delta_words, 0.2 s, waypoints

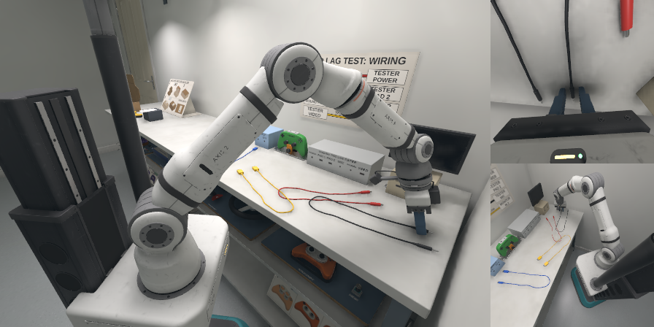R 465 419 468, 28 94 -18, 52 0 85, 25. Base. Camera 434, -1 43 90, 100 2 0

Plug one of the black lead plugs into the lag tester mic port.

R down 3 cw 1 close 25 B499500500
